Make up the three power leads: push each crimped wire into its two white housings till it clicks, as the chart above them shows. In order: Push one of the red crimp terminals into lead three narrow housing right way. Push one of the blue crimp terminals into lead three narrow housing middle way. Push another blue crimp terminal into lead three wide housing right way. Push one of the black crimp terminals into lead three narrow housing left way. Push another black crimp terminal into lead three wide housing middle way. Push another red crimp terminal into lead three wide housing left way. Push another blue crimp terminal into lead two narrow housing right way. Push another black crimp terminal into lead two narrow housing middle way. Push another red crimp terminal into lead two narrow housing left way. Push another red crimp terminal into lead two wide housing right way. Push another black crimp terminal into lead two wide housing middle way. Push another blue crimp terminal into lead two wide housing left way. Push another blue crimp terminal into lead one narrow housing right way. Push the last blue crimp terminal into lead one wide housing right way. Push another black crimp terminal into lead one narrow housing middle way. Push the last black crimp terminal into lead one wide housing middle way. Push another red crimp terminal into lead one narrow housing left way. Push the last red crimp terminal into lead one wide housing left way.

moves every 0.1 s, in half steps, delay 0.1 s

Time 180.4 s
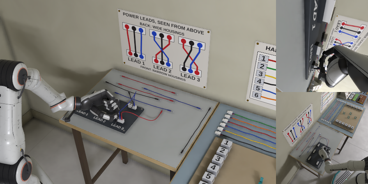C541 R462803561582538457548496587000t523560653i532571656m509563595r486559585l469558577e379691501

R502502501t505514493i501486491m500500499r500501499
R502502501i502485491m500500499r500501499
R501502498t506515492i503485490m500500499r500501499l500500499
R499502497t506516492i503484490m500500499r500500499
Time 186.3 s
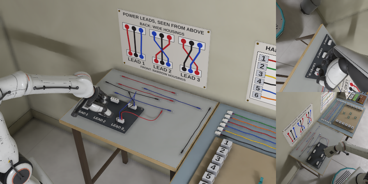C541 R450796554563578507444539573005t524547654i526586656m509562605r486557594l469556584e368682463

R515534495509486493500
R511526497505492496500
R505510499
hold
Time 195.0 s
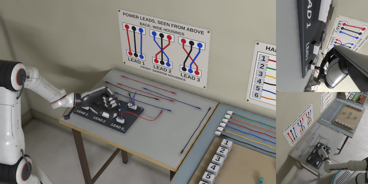C541 R462800561581536455549500587000t525555654i527575656m509564589r486561579l469560572e378690499

R501504498
R501504498
hold
R498502499
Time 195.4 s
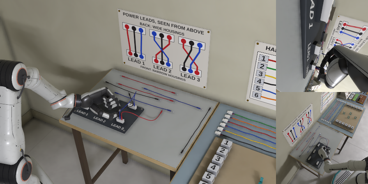C541 R462801561581536455549500587000t525555654i527575656m509564589r486561579l469560572e379691500

R498504499
R499498497
hold
hold
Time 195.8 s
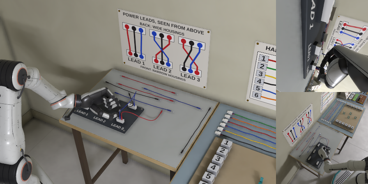C541 R462801562581536455549500587000t524555654i527575656m509564589r486561579l469560572e379691500

hold
hold
hold
Rt502510495
Rt503517491i502485491m500500501r500499501l501499501
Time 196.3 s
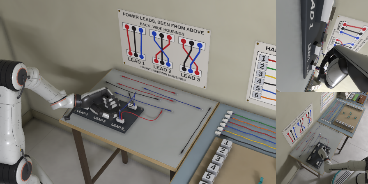C541 R462801562581536455549500587000t524555654i527575656m509564589r486561579l469560572e379691500

R499500497t504523487i504480487
R499502497r499500500
Rt504523486i503478486
Rm500500499l500501500
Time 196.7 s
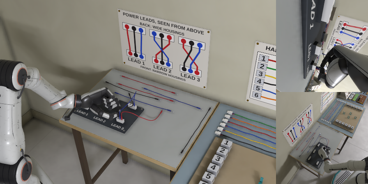C541 R462802561581536455549500587000t523556655i526575657m509564590r486561580l469559573e379691500

R498500499r500501499
hold
R500500500
hold
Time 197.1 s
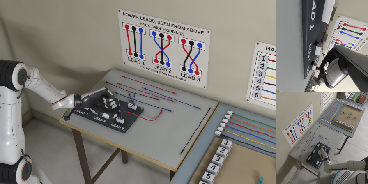C541 R462802562581536455549500587000t523556655i526575657m509564589r485561580l469560572e379691501

R498500499
hold
hold
R500500500501500498500
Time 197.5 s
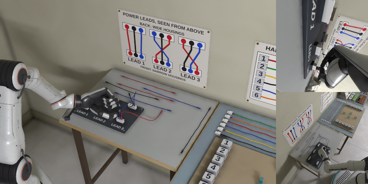C541 R462802562581536455549500587000t523556655i526575657m509564589r486561580l469560572e379691501

R500502500503500499500
R498504499504500498500
R497504498504500498500
R498506496
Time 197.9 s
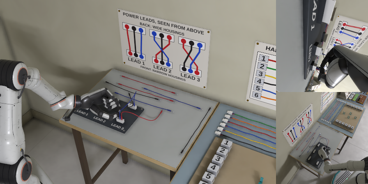C541 R462802562582536455549498587000t523556655i526575657m509564589r486561580l469560572e379691502

R499506495503500499500
R499506497504500498500
hold
R501504498
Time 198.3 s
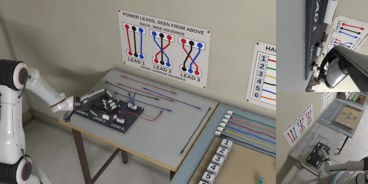C541 R462803562582536456549495587000t523556655i526575657m509564589r486561580l469560572e379692502

R501506498
R499508497
R499508495
R499508495
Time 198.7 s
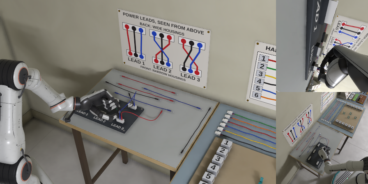C541 R462803562582536456549495587000t523556655i526575657m509564589r486561580l469560572e379692503

R498510492
R499512495
R500512496
R502512497
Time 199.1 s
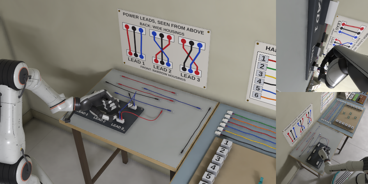C541 R461804561583536456549495587000t522556655i526575657m509564589r486561580l469560572e379692503

hold
R500510496t508524485i505479486
R499510495
R500508493
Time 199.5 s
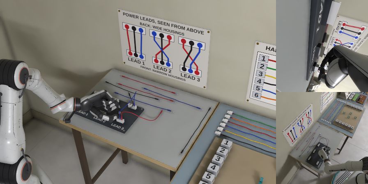C541 R462805562582536456549495587000t522556655i526575657m509564589r486561580l469560572e379692504

R500508493
hold
R500508496
hold
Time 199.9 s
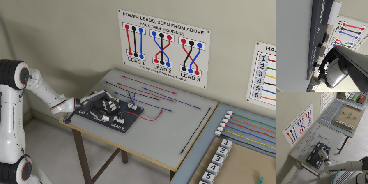C541 R461805561583536456548495587000t522556655i526575657m509564589r486561580l469560572e379693504

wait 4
Rt504512493i502489493
R500506496t500499500i500499500
Ri500501500
R500502496t500498500i500502500
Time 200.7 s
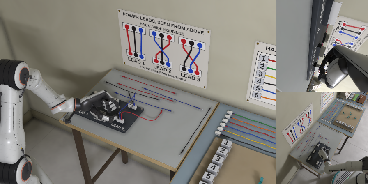C541 R461805562582536456548495587000t522556655i526575657m509564589r486561580l469560572e379693504

R501498494t500497500i500502500
Rt500497500i499503500
R502496497t501492500i499510499m500499506r500497504l501497503
R501496498t502495500i499511499r500498504l500498504
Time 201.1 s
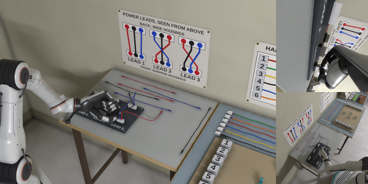C541 R461805561582536456549496587000t522553655i526578657m509564589r486561580l469560572e379693504

R497496501502500501500i499506500m500499512r500497509l501497508
R492492502i499500500m500499510r500499506l500499505
R484482507i500498500m500500508r500500505
R477470512r500500503l501500502
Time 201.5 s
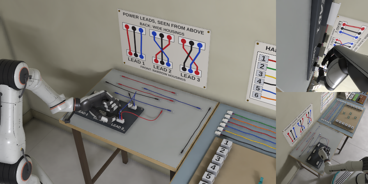C541 R461804562582536456549495587005t524548655i525587657m509562601r486558588l469556580e379692503

R476450516505504503500m499500502r500500503l501500502
R483434518514508508500r500500503l501500502
R490418517525516517500r500499502l500500502
R499414513532522524500r500499502
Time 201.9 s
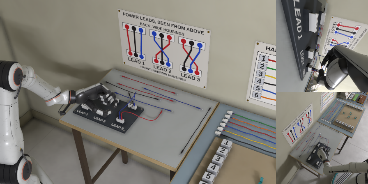C541 R456795565580540456551492586004t524548655i525586657m509561605r486558592l469556582e375689497

R508416514537524527500l501499502
R514426515539524528500
R518434520539524528500
R524442526540526526500
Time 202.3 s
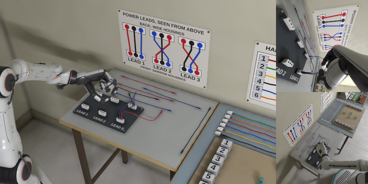C541 R456779569562566458567483572004t524548655i525586657m509561605r486557594l470555584e374684484

R527454533540526526500
R533468538540524526500
R535480542538524525500
R536490545540524526500
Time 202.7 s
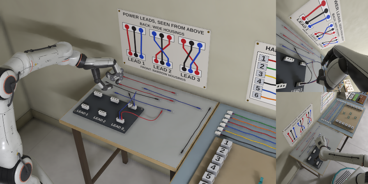C541 R461770577538588471584481551004t524548655i525586657m509561605r486557594l470555585e376684483

R537504548540524526500
R537518548540524526500
R535536547540524526500
R532552540539524524500
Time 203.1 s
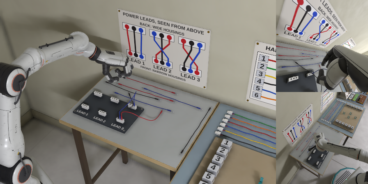C541 R467772590514599494595488529004t524548655i525586657m509561605r486557594l470555585e382687490

R527570533536520522500
R520580526529516517500
R513576517518510509500
R507562511
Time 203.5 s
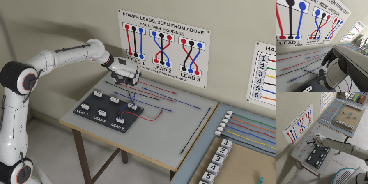C541 R473786599498598518599500512004t524548655i525586657m509561605r486557594l470555585e389691496

R502534504
R499510497i500499500
Ri501499500
hold
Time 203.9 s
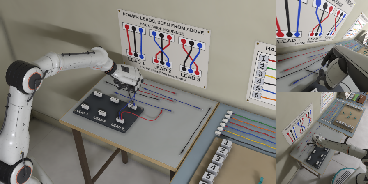C541 R474795601497598521599501511004t524548655i525586657m509561605r486557594l470555585e391693499

hold
hold
Ri499500500
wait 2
R500520516500498500500
R499542532500494500500
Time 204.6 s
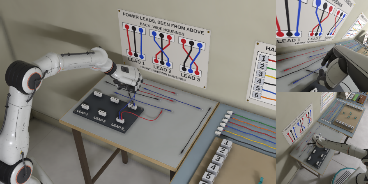C541 R474795601497598521599500511004t524548655i525586657m508561605r486557594l470555585e391693499

R499556541500490500500
R497556540503490499500
R497556533503492499500
R498546522
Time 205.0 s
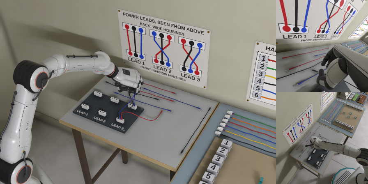C541 R473806610496598520599501516004t524548655i525586657m508561605r486557594l470555585e395698507

R499538509
R499528502
R501516498
R499508497501500498500
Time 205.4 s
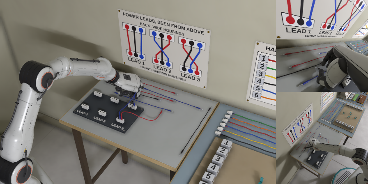C541 R473815613496598521598501518004t524548655i525586657m508561605r486557594l470555585e398702512

R499504497
hold
hold
hold
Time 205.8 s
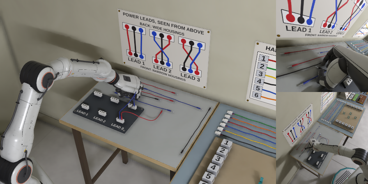C541 R473817613496598521598500518004t524548655i525586657m508561605r486557594l470555585e398703512

hold
Rt500505500i500495500
hold
Ri500494500
Rt500503500i501494500
Rt500503500i501494499
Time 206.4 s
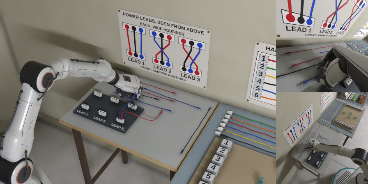C541 R473817613496598521598500518000t524553655i526581657m509561605r486557594l470555585e398703512

Rt500503500i502494499m499501501
Rt500504500
Rt500499500i501500500
Rt501502498i500497498m500500499r500500499l500500499
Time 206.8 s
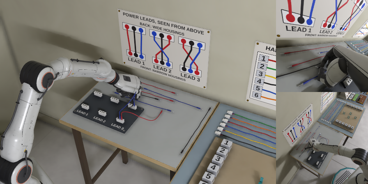C541 R473817613496598521598500518000t524555655i528576657m508562605r486557594l470555585e398703512

Rt501505496i500494496m501500495r500500496l501500496
Rt501509496i501491496
Rm501500495r500500496l501501496
Ri501492496m500500496r500500496l501501496
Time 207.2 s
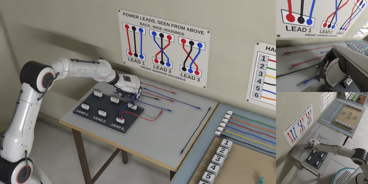C541 R473817613496598521598500518000t524555655i527575657m509562601r486557590l470555581e398703512

Rm500500496r500500496
R499492497t501509495i501491495m500500496r500501496l500501497
R499478495t501510495m500500496r500501496l500501497
R498458492m500500496r500501496l500501497
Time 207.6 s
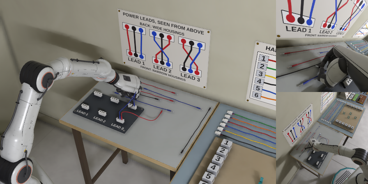C541 R473816613496598521598500518000t524556655i527575657m509562595r486557586l470557577e398703512

R497442489i501491494m500500496r500501496l500501497
R495426485493496496500
R492412479478492489500m500501497r499502498l500501498
R488406477465488484500
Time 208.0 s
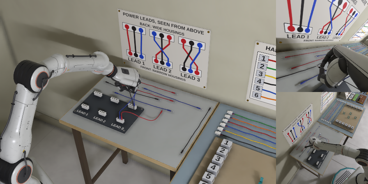C541 R473803610499599517598498520000t524556655i527575657m509562591r486558581l469558573e395698507

R485408475458484480500
R486414473453482477500m500501499r500502499l500501500
R487422471452482476500
R488428469451480477500
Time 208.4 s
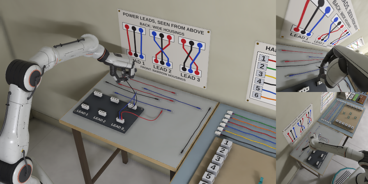C541 R471783603515598487594490533000t524556655i527575657m509564589r486560580l469559572e389695505

R492434467451482477500
R498438461452482476500
R501444456452482476500
R508472456450482475500
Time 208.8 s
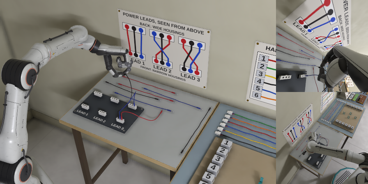C541 R471769594535584459586489550000t524556655i527575657m509564589r486561580l469560572e385695506

R513522463450482475500
R515570479452482476500
R513596494452482476500
R512606500458484477500
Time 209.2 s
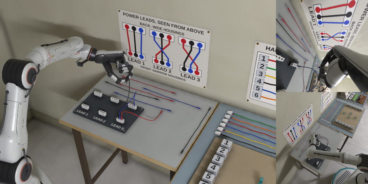C541 R475774587555557439576495564000t524556655i527575657m509564589r486561580l469560572e384696509

R513598498472488485500
R511582493484494492500
R512560488
R508538491
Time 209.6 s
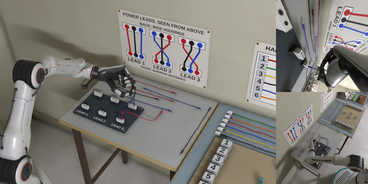C541 R478793586564539434572501570000t524556655i527575657m509564589r486561580l469560572e387706521

R503516495
hold
R499498497
hold
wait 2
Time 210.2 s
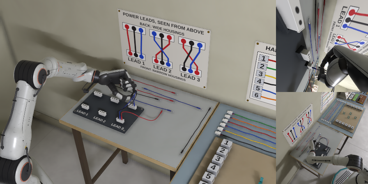C541 R479797586564539434571500570000t524556655i527575657m509564589r486561580l469560572e388708522

hold
R499500495501498498500
R498502492499498497500
R497504489498498499500
R499504490
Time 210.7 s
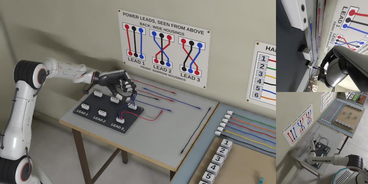C541 R478798585565538435571500571000t524556655i527575657m509564589r486561580l469560572e388707522

R499504490
R498506492
R499506495
R499504497
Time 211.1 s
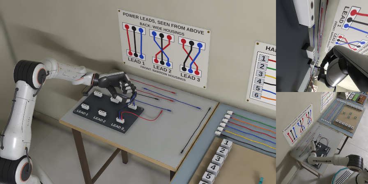C541 R478799583566538435570500571000t524556655i527575657m509564589r486561580l469560572e388707522

R499502497
R499502497
R501502498
R501504498
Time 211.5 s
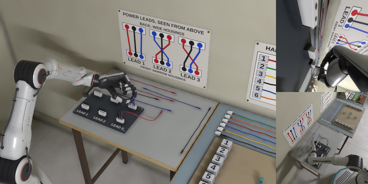C541 R478800583566538435570500571000t524556655i527575657m509564589r486561580l469560572e388707522

hold
R499502497
R499498497
hold
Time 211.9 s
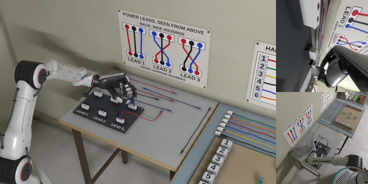C541 R478801583566538435570500571000t524556655i527575657m509564589r486561580l469560572e388708523

hold
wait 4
R502498497t500509495i502490494
R503500495
R503500495
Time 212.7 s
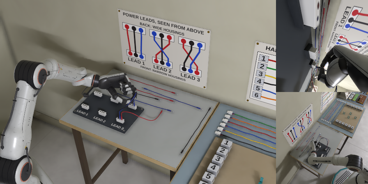C541 R478801583566538435570500571000t524556655i527575657m509564589r486561580l469560572e388708523

R504500498
R504500498
R503500495
hold
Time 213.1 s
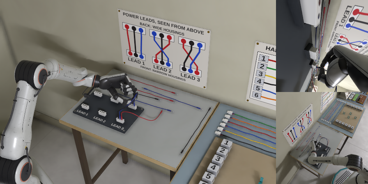C541 R479801583565538435570500571000t523556655i527575657m509564589r486561580l469560572e389708523

R499498497
R496498500
R495500501
R493500500
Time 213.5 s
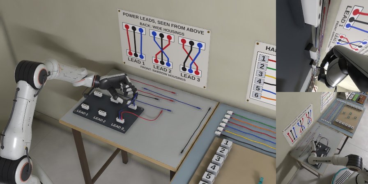C541 R479801583566538435570500571000t523556655i527575657m509564589r486561580l469560572e389708523

R493500500
hold
hold
hold
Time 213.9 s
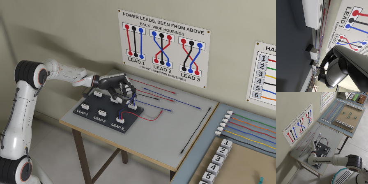C541 R478802583566538435571500571000t523556655i527575657m509564589r486561580l469560572e388708523

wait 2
Rt502513493i503486491m500500501
Rt503521489i504479486m500500502l501499501
R498500499t504522487i505478484m500500501
Rt504523487i505477484l501500500
hold
R497502498m500500499
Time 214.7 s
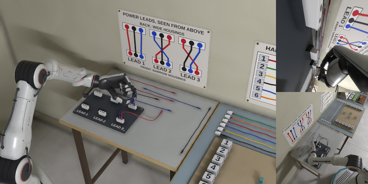C541 R478802583566538435571500571000t523556655i527575657m509564590r486561580l469559573e388708523

R496502500
R496500500
R496500500500500500500
hold
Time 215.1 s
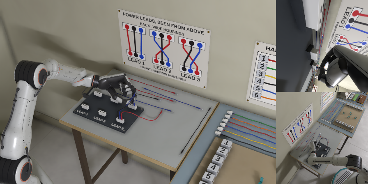C541 R478802584566538435571500571000t523557655i526575657m509564589r486561580l469559572e388708523

hold
R497502501
R496504502501500498500
R496504500504500498500
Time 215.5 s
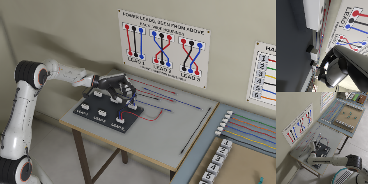C541 R478802584566538435571500571000t522557655i526575657m509564589r486561580l469559572e388709523

R495504497504500498500
R493504496t506524486
R493506496501500498500
R496506495504500498500
